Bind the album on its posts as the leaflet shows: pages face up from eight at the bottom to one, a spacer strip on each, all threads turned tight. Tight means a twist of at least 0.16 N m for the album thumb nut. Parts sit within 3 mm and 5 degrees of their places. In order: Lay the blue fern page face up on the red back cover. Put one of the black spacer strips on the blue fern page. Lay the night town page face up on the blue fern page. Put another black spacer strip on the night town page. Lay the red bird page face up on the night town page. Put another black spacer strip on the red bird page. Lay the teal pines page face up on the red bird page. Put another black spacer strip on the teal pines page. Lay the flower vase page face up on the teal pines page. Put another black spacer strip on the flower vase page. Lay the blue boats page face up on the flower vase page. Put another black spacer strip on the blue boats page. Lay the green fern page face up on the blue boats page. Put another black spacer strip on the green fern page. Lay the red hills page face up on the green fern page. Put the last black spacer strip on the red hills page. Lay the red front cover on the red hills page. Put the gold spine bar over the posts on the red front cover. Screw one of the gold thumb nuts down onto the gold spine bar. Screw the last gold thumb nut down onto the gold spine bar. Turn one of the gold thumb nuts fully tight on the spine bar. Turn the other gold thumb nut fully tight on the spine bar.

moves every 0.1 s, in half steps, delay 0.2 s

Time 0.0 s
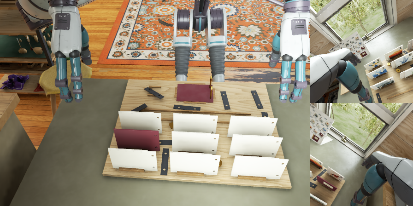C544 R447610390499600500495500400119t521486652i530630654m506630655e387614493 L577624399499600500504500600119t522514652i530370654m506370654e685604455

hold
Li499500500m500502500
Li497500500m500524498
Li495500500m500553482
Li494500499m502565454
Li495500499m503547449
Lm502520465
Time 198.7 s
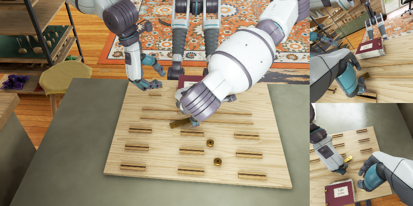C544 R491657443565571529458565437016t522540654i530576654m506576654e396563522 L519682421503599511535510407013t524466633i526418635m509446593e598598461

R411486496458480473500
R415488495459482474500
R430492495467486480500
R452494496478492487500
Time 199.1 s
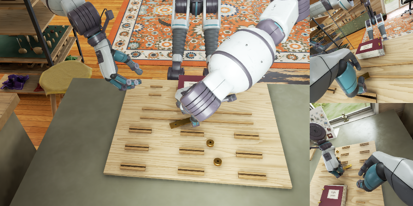C544 R473653442574565518480547414016t522540654i530576654m506576654e379577548 L520682421503599511535510407013t524466633i526418635m509446593e598598461

R478496497488496491500
R494500500
hold
hold
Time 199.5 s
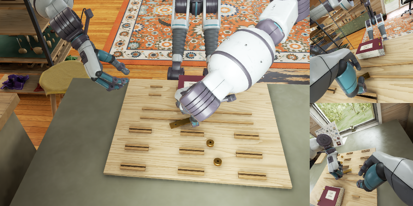C544 R464652441578561513489535407016t521540654i530576654m506576654e375585559 L519682421503599511535510407013t524466633i526418635m509446593e598598461

hold
L499514498
L501526497500498500500
L501528497
L501520497
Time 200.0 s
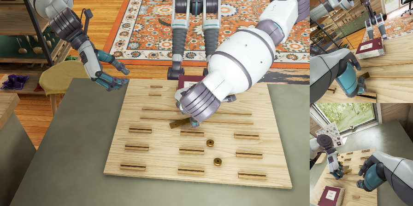C544 R464652441579560513489535407016t521540654i530576654m506576654e375585559 L519683420503599511535510407013t524466633i526418635m509446593e597599461

hold
hold
hold
Lt500499500
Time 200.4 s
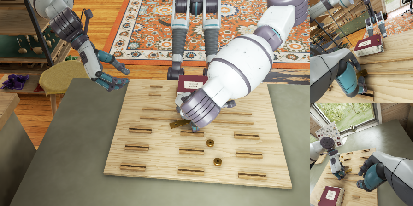C544 R464652441579560513489535407016t521540654i530576654m506576654e375585559 L520687420503599512536510407013t524466633i526418635m509446593e597602461

Lt500498500i500502500
Lt500495500i500505500
hold
Li500505500
Li501505500
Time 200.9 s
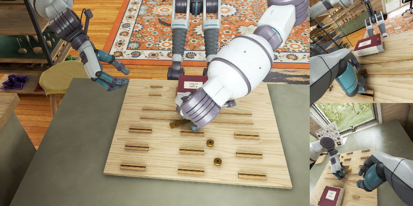C544 R464652441579560513489535407016t521540654i530576654m506576654e375585559 L520687420503599511536509407009t524463633i526421635m509446593e597602461

Lt500498500i501505500
Lt500502500i500501500
Lt500498498i500502498m500500499
Lm500500497
L500502500t501496499i501504499m500500496
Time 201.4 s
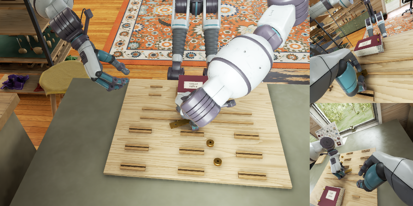C544 R464652441579560513489535407016t521540654i530576654m506576654e375585559 L520687420503599511536510407005t524462634i527426636m509446593e597602461

Lm500500496
Lt501496499m500500496
Lt500495498i500504498m500500496
Lt501493498i501505498m500500497
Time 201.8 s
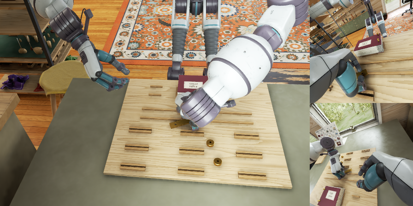C544 R464652441579560513489535407016t521540654i530576654m506576654e375585559 L520687420503599511536510407005t524461633i527427635m509446589e597602461

L502500499i501506498m500500497
L503484501
L504464505500496500500t501492497i501507497m500499497e518472498
L511444519497484499500t501490496i501507497m500499497e557450499
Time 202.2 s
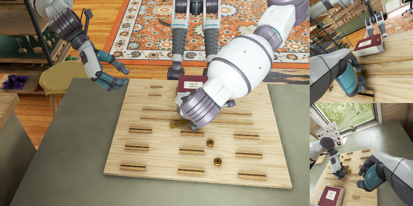C544 R464652441579560513489535407016t521540654i530576654m506576654e375585559 L520687420503599511536510407004t524461633i527427635m509446584e597602461

L522434537495472498500e598438505
L532440554495460498500e626442514
L537448561493452498500t501489495i501507498m500500498e637442525
L541464566493448498500e633446533
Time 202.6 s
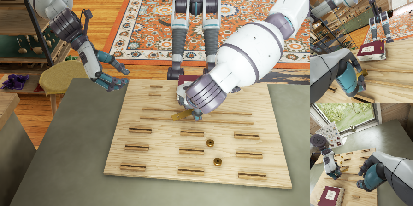C544 R464652441579560513489535407016t521540654i530576654m506576654e375585559 L522677424504599510546507411004t524461634i527429634m509445581e608593461

L541472566493448498500e622452539
L539488567495448498500e611458543
Re501494497 L538494565493448498500e602454546
L539502567493448498500e588450549
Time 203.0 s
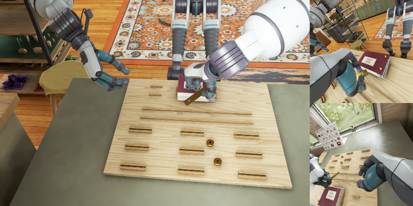C544 R464652441579560513489535407016t521540654i530576654m506576654e375585559 L530668437504600505575500433004t524461635i527429635m509445579e636581468

R501494497 L538498565493448498500e575440549
L539508567495450498500e564448547
L532502559493456498500e556460543
L526508548495466498500e548488534
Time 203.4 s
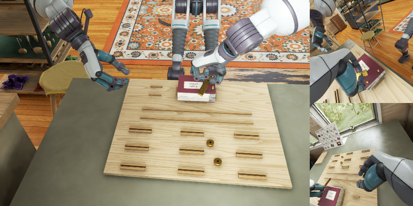C544 R464652441579560514489535407016t521540654i530576654m506576654e375585559 L539669451506600501594494467004t524461635i527429635m509445579e654569478

L516502532497476499500e536502523
L508500516500486500500
L502502506500496500500
hold
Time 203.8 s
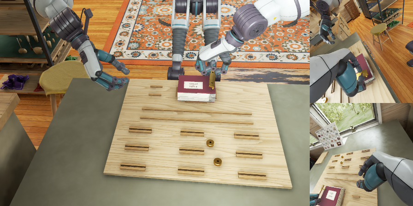C544 R464651441579560513489535407016t521540654i530576654m506576654e375584559 L544669461508600499599492493004t524461635i527429635m509445579e664564485

L500500500
hold
hold
hold
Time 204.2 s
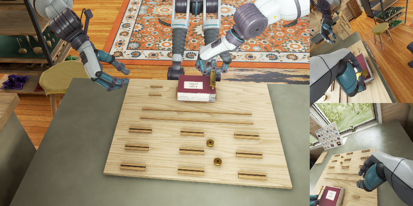C544 R464652441579560513489535407016t521540654i530576654m506576654e375584559 L544669462508600499600492495004t524461635i527429635m509445579e664564486

L499502498501494497500e495498498
L498504494502490495500e492500495
L499506496502494495500e498514494
L499510498
L500512500
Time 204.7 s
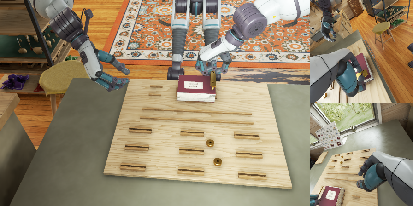C544 R464652441579560513489535407016t521540654i530576654m506576654e375584559 L544669462510600500600490499004t524461635i527429635m509445579e664564485

L500512500
L500510500
L500512500
L500514500t502489494i501506498
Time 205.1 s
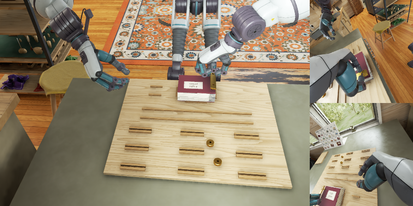C544 R464652441579560513489535407016t521540654i530576654m506576654e375584559 L544672461511599501599489499004t524461635i527429635m509445579e663567484

L500512500
L500508500
hold
hold
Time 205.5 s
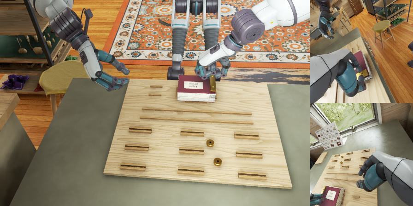C544 R464652441579560513489535407016t521540654i530576654m506576654e375584559 L544674461511599501599489499004t524461635i527429635m509445579e663568484

hold
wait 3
L499500503497498497500e497500499
L499500503492496495500e497498499
L498500501
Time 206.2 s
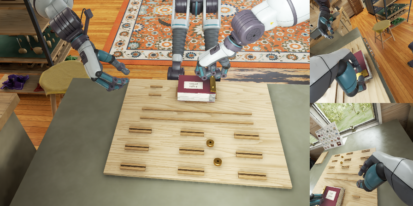C544 R464652441579560513489535407016t521540654i530576654m506576654e375584559 L544675461511599501599489499004t524461635i527429635m509445579e663568483

hold
L500500500499500498500
hold
hold
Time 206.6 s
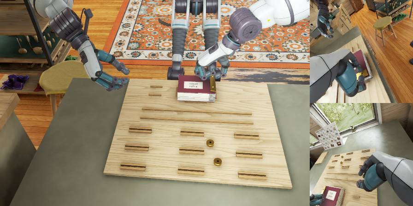C544 R464652441579560513489535407016t521540654i530576654m506576654e375584559 L544675461513599497599487501004t524461635i527429635m509445579e663568483

Lt501491495i500504499
Lt500497499i500501500
Lt500501500i500499500
hold
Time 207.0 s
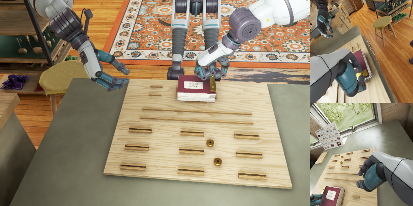C544 R464652441579560513489535407016t521540654i530576654m506576654e375584559 L544675461514599497599486501004t524461635i527429635m509445579e662568483

Lt500501500
Lt500501500i500499500
Lt500504500i499497500
Lt500506499i499491499m500501504
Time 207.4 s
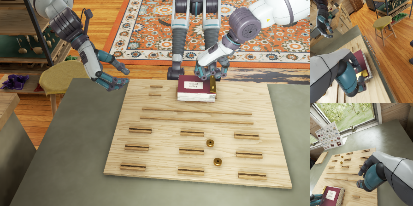C544 R464652441579560513489535407016t521540654i530576654m506576654e375584559 L544675461514599497599486501006t524462635i527428635m509445579e662568483

Lt500504499i499492500m500501508
Lt500500499m500502509
Lm500500508
Lm500499506
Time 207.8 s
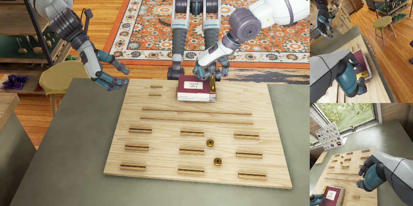C544 R464652441579560513489535407016t521540654i530576654m506576654e375584559 L544675461514599497599486501014t524467634i526420635m509446583e662568483

Lt500499500
hold
L500498500
L500484500
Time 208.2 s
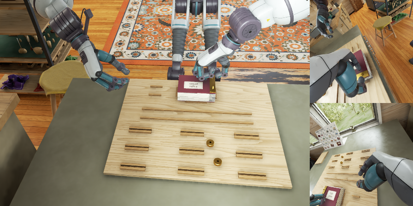C544 R464652441579560513489535407016t521540654i530576654m506576654e375584559 L544675461514599497599486501013t524466633i526419635m509445592e662568483

L499468498
L497452480501502502500
L493444456
L489452429501504504500e492498495
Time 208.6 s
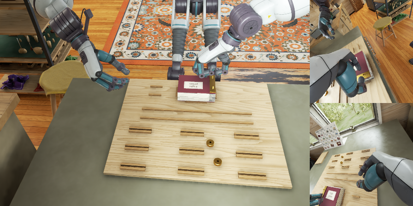C544 R464652441579560513489535407016t521540654i530576654m506576654e375584559 L544670461514599497599486501013t524465633i526419635m509445592e663567484

L489468417504504505500e484512486
L491480427e484512486
L492486448501502502500e488510490
L495490474499502503500e494504496
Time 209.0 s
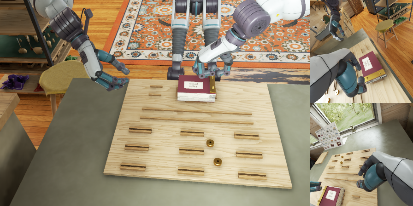C544 R464652441579560513489535407016t521540654i530576654m506576654e375584559 L542661446511599499599489498013t524465633i526419635m509445592e662567483

Le500500500
hold
hold
hold
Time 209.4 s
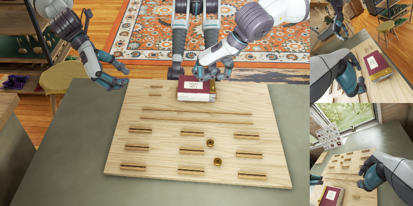C544 R464651441579560513489535407016t521540654i530576654m506576654e375585559 L541659441509600498600491497013t524465633i526419635m509445592e660568482

hold
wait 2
Lt500501501i499498502
Lt501508510i498489512
Lt501525519i496471519
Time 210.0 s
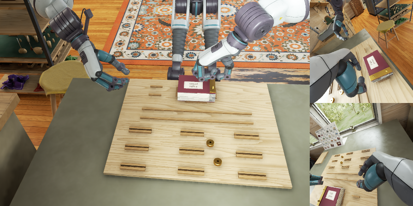C544 R464652441579560513489535407016t521540654i530576654m506576654e375585559 L541659441509600498600491497013t524465633i526419635m509445592e660568482

Lt500537517i497461514
Lt500533509i499468504
Lt497522500i500486499
Li500495498
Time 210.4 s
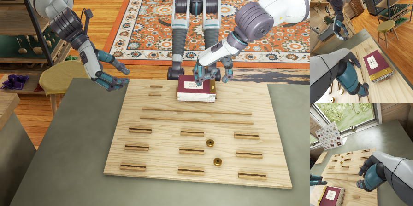C544 R464652441579560513489535407016t521540654i530576654m506576654e375585559 L541659441509600498600491498053t525490652i521387655m509445592e660568482

Lt498506498i500497499
hold
hold
hold
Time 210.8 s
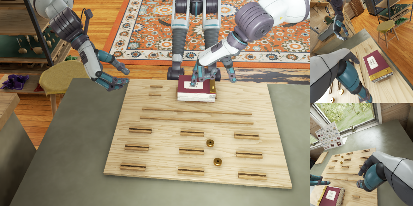C544 R464652441579560513489535407016t521540654i530576654m506576654e375585559 L541659441509600498600491498083t522512652i521371653m509445592e660568482

hold
R526508508492494501500t500498499i500502500m500502500 L500504489t499492502i500502501
R556514518484486502500t500495499i500505500m500506500 L498508477t499489502i500505502
R580522526479480501500t500492499i500508500m500509500e505510483 L495510470501502502500t500487501i500508502
R594524530475478501500t500490500i500510500m500510500e506506476 L496512465t500488500i500510501
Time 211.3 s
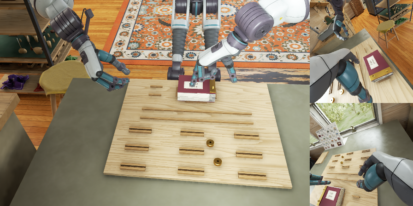C544 R466652441578561513490533406017t521539653i530577654m506576654e375585559 L541660441509600498600491498083t522512652i522371653m509445592e660569481

R601526533470476500500t500489500i500511500m500510500e510510469 L496516459501502502500t500490500i500509500
R602528535470474500500t500491500i500509500m500508500e514516461 L494518455501502502500t500490500i500507499
R604528535472474499500 L492516450499504504500t500490500i500507499
R602528535472474499500 L492516448t500489500i500509500
